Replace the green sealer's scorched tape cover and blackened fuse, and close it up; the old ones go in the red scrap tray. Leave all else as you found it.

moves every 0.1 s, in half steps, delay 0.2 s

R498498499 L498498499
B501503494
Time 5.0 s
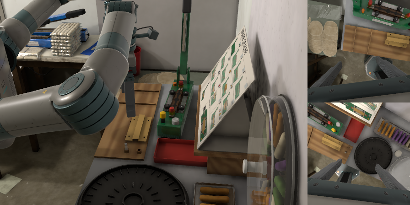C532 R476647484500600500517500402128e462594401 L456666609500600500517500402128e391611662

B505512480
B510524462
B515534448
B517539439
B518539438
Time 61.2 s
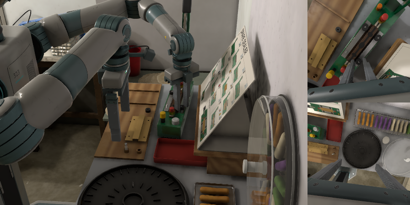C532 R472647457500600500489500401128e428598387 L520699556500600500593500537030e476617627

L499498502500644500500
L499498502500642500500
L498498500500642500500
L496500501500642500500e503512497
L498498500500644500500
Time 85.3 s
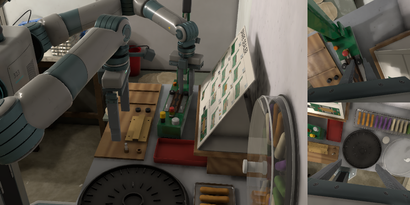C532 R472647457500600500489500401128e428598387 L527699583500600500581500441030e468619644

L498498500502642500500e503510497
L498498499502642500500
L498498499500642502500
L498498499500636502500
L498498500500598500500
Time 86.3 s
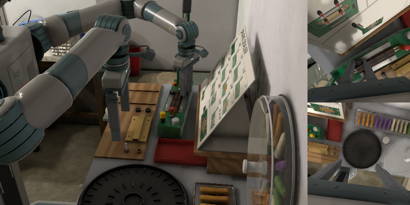C532 R472647457500600500489500401128e428598387 L526699583500600500442500419030e468622644

L498498500500500500479
hold
hold
hold
L498498500500476498500e504492493
L498498500500432498500
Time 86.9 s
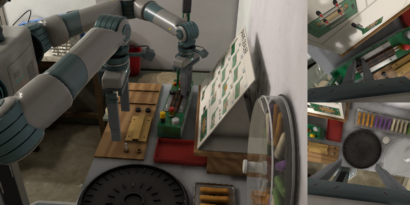C532 R472647457500600500489500401128e428598387 L527699583500600500442500419020e468622644

L498498500500392500500
L498498500500368500500
L498498500500360500500e506492490
L498498500500358500500
L498498500500356500500
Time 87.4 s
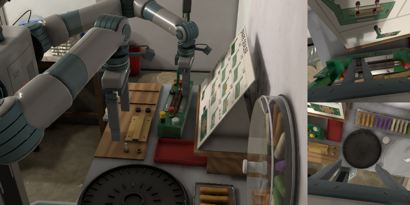C532 R472647457500600500489500401128e428598387 L527699583500600500497500400020e468621644

L498498499500356500500e504490491
L498498499500356500500
L498498499500358500500
L498498500500358500500
L498498500500356498500e502488493
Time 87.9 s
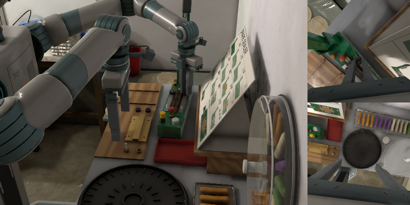C532 R472647457500600500489500401128e428598387 L527699583500600500584500446020e468618643

L498498500500356498500
L498498500500356500500
L498498500500358500500
L498498500500358500500e504488491
L498498500500356500500
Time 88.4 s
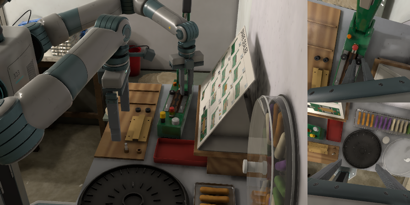C532 R472647457500600500489500401128e428598387 L527699583500600500590500544020e468616643

L498498500500356500500
L498498500500356500500e503484489
L498498500500358500500
L498498500500358500500
L498498500500356500500
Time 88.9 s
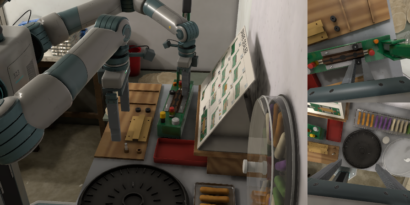C532 R472647457500600500489500401128e428598387 L527698583500600500509500600020e468613642

L498498500500356500500
L498498500500356500500e503482487
L498498500502358500500
L498498500502356500500
L498498500502356500500
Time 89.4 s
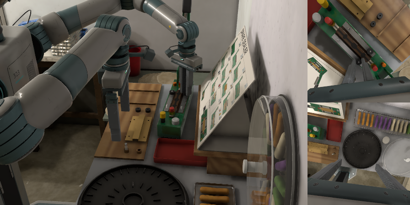C532 R472647457500600500489500401128e428598387 L527698583500600499420500560020e468609641

L498500500500356500500
L498500499500382500500e503484487
L498500499500426500500
L498500500500466500500
hold
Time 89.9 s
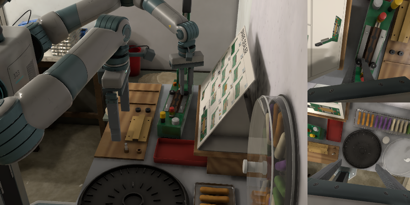C532 R472647457500600500489500401128e428598387 L527698583500600500405500468020e468605639

hold
hold
L498500500500500500510
hold
hold
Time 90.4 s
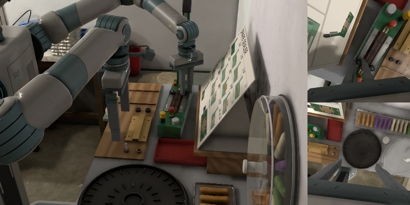C532 R472647457500600500489500401128e428598387 L527698583500600500408500460021e468605639

hold
L498498499500508498500
L498498499500546498500
L498498500500590500500
L498498500500624500500
L498498500500638500500
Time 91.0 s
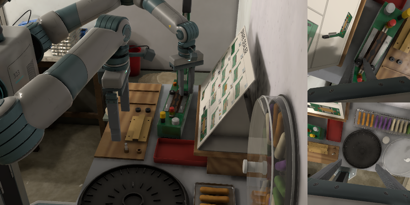C532 R472647457500600500489500401128e428598387 L527699582500600500404500472030e467606639

L498498500500642500500e505520503
L498498500500644500500
L498498500500644500500
L498498500500644500500
L498498500500642500500e504520501
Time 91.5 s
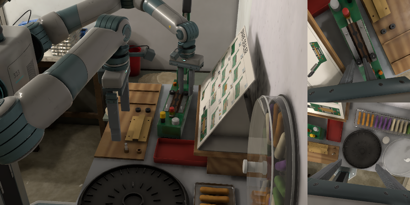C532 R472647457500600500489500401128e428598387 L527699582500600500423500564030e468610641

L498498500500642500500
L498498499500642500500
L498498499500644500500e504514499
L498498500500644500500
L498498500500644500500
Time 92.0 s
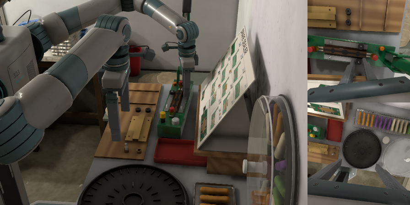C532 R472647457500600500489500401128e428598387 L527699582500600500515500599030e468614642

L498498500500642500500
L498498500500642500500e504516499
L498498500500644500500
L498498500500644500500
L498498500500644500500e503508497
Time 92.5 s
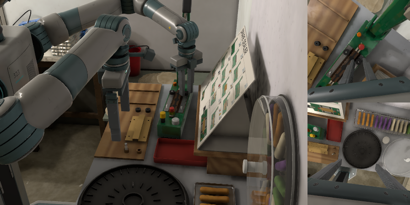C532 R472647457500600500489500401128e428598387 L527699582500600500592500538030e468617643

L498498500500642500500
L498498500500642500500
L498498499500644500500
L498500500500644500500
L498498500502644500500e505508495
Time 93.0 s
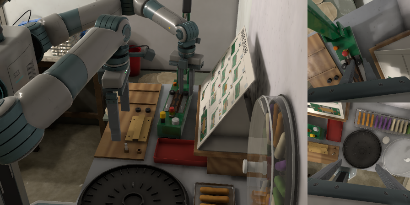C532 R472647457500600500489500401128e428598387 L527698582500600500581500441030e468619644

L498498500502642500500
L498498499502642500500
L498498499500644500500
L498498500500636502500
L496498501500598500500
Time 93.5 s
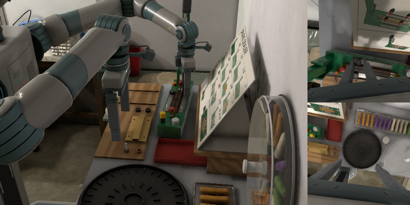C532 R472647457500600500489500401128e428598387 L527699582500600500491500400030e468621644

L498498500500554500500
hold
L498498500
hold
hold
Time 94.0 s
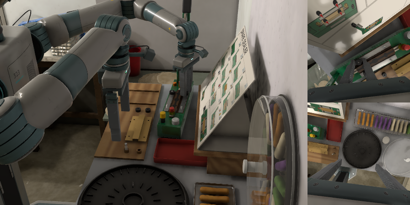C532 R472647457500600500489500401128e428598387 L527699582500600500441500419030e468623644

L498498500500500500479
hold
hold
hold
L498498500500476500500e504496493
L498498500500434500500
